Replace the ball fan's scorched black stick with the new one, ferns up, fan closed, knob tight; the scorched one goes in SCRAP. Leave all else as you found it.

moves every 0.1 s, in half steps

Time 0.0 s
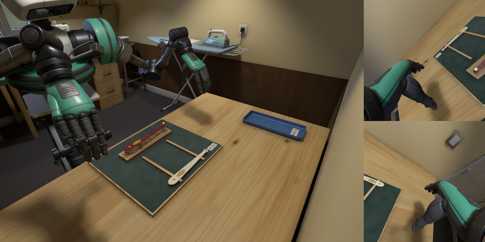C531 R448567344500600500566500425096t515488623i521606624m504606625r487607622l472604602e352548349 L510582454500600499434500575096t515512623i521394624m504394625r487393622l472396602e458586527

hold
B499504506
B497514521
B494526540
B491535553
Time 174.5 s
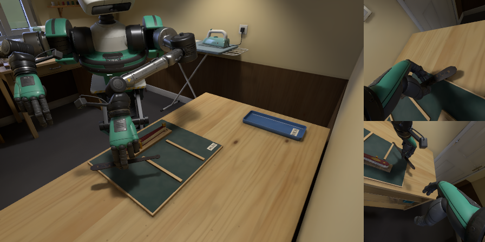C531 R387583396500600500550500413073t515503624i524590626m506591626r490541565l478539560e298543452 L451605364500600500476500597017t516471624i524440626m506439625r490459561l478460556e500542454

B496536441
B497530451
B497523463
B498516475
B499508487
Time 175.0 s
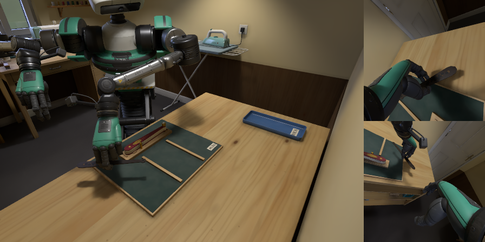C531 R382583405500600500537500407073t515503624i524590626m506591626r490541565l478539560e302543475 L442605364500600500489500599017t516471624i524440626m506439625r490459561l478460556e503542445

hold
hold
hold
hold
hold
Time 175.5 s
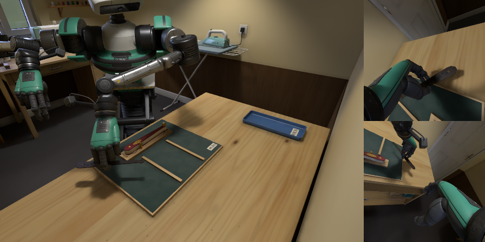C531 R381583405500600500537500407073t515503624i524590626m506591626r490541565l478539560e302543476 L441605364500600500490500599017t516471624i524440626m506439625r490459561l478460556e502542445

L528500516500504500500
L557500530500508500500
L586500544500510500500t500496500
L595500552501512501500e599490553
L601500555501514501500e600490563
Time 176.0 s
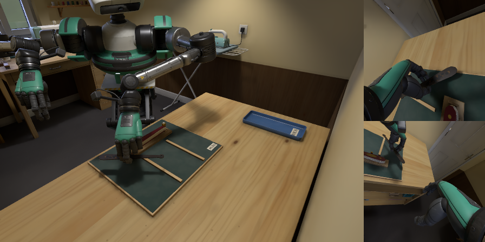C531 R381583405500600500537500407073t515503624i524590626m506591626r490541565l478539560e302543476 L458605373500600499497501600017t515472625i524440626m506439625r490459561l478460556e518541452

L601500555503514500500e594492571
L602500553503514500500e588498577
L602498553503514500500e581498583
L602502556501514501500e573502590
L602498553501514501500
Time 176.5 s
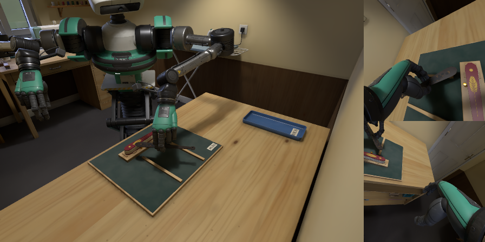C531 R381583405500600500537500407073t515503624i524590626m506591626r490541565l478539560e302543476 L481605385500600500508500600017t515471625i524440626m506439625r490459561l478460556e540540472

L601500555501514501500
L601502555503514500500
L601500552501514499500
L601500552500514500500
L601500555501514501500
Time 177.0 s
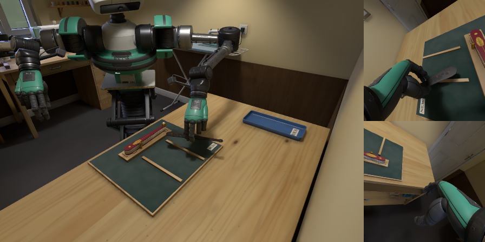C531 R381583405500600500537500407073t515503624i524590626m506591626r490541565l478539560e302543476 L509605399500600499521501598017t515471625i524440626m506439625r490459561l478460556e551542496

L601500555501514501500
L601500552501514501500
L601500552500514500500
L601500552501514499500
L602500553501514499500
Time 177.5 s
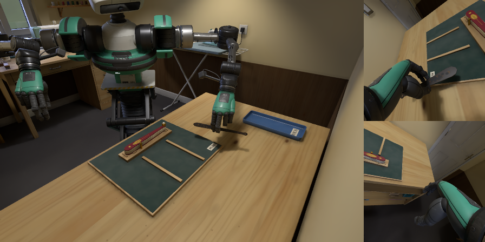C531 R381583405500600500537500407073t515503624i524590626m506591626r490541565l478539560e302543476 L534605413500600500532500595017t515471625i524440626m506439625r490459561l478460556e554543516

L602500553501516501500e495508548
L604498552501516501500e494510541
L601500552500514500500e496510531
L602498551500514500500e495506524
L602500553500514500500e496504514
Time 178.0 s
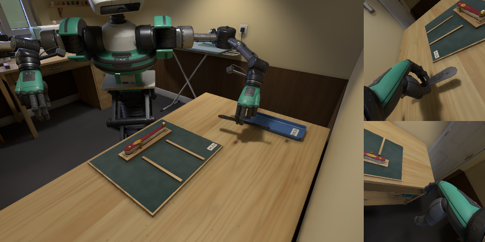C531 R381583405500600500537500407073t515503624i524590626m506591626r490541565l478539560e302543476 L560605426499600500543501590017t515471625i524440626m506439625r490459561l478460556e553545526

L602500553501514499500e498504504
L601500552501514499500
L602500551501514499500
L604500552500514500500
L599502550500514500500
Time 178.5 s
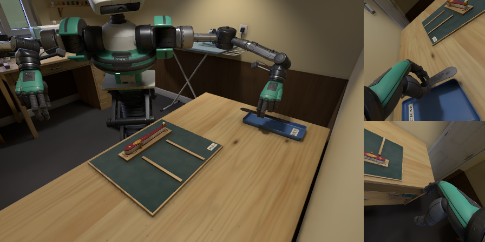C531 R381583405500600500537500407073t515503624i524590626m506591626r490541565l478539560e302543476 L586605439499600500553501585017t515471625i524440626m506439625r490459561l478460556e553545525

L584512543500512500500
L564522532501510499500
L536534519
L512536508
L501526501
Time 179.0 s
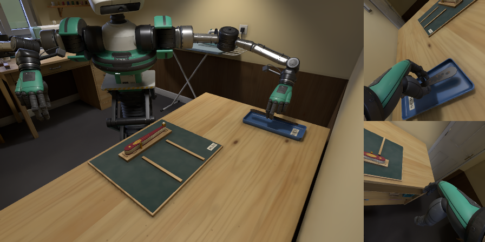C531 R381583405500600500537500407073t515503624i524590626m506591626r490541565l478539560e302543476 L597612445500600500558500581017t515471625i524440626m506439625r490459561l478460556e554545516

hold
Lt502496499
hold
hold
hold
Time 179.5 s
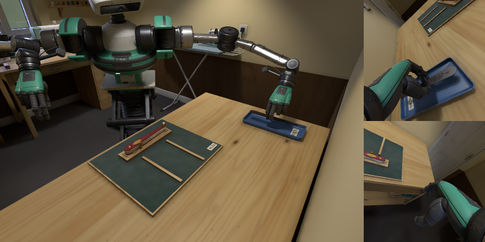C531 R381583405500600500537500407073t515503624i524590626m506591626r490541565l478539560e302543476 L597612445500600500558500581017t516472625i524440626m506439625r490459561l478460556e554545516

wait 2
L504512496
L509526492
L509536492
L506536497
L503528500
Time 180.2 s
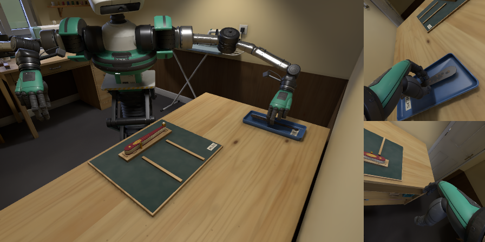C531 R381583405500600500537500407073t515503624i524590626m506591626r490541565l478539560e302543476 L598619444500600501558500581017t516472625i524440626m506439625r490459561l478460556e554546510

L501518501t500497499i500503499
L500508500t500499500i500501500m500501500
Lt500501500i500499500m500499500
Lt500501500i500498500m500498500
Lt500502500i500497500m500497500
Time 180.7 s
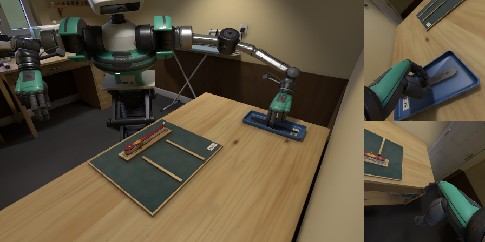C531 R381583405500600500537500407073t515503624i524590626m506591626r490541565l478539560e302543476 L598621444500600500558500581018t516473625i524440626m506439625r490459561l478460556e553546509

Lt500503500i500497500m500497500
Lt500506500i500492500m500494500r500500501
Lt500506500i500490500r500500502l500500502
Lt499505500i500491500r500501503
Li500494500r500501503
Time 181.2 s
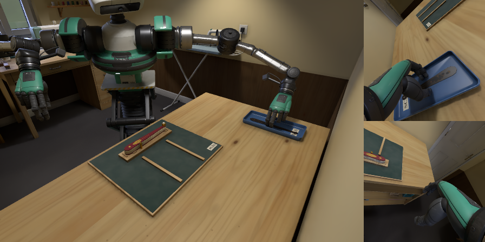C531 R381583405500600500537500407073t515503624i524590626m506591626r490541565l478539560e302543476 L598621443500600500558500581030t516477625i524431625m506432625r490459563l478460557e553547509

Lm500498501r500500502l500500501
Lr500500502
Lt500498500m500499500l501501501
Lt500494499i500502500m500501500r500500499l501501500
Lr500500497l501500498
hold
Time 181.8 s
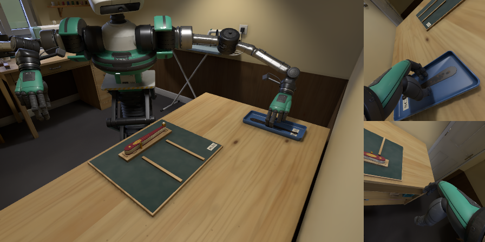C531 R381583405500600500537500407073t515503624i524590626m506591626r490541565l478539560e302543476 L598621443500600500558500581028t515473624i524428625m506432625r491460564l479461558e553547509

L499494501t500502500i500502500m500498500r500500502l500500501
L499478501m500497500r500500502
L499456501t500505501i500499500m500496500
L494440503l500500501
L481434509t500506500i500494500m500495500
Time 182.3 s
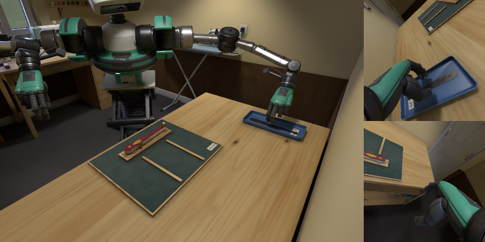C531 R381583405500600500537500407073t515503624i524590626m506591626r490541565l478539560e302543476 L598612444500600500558500581034t515478625i524428625m506428625r491460566l479461559e554545513

L459434518t500507500i500493500m500493500
L439434528t500504500i500496500m500496500
L425436536t500507500i500493500m500493500e485512600
L419438538t500504500i500497500m500497500e480518594
L417440537t500509500i500492500m500492500e475518579
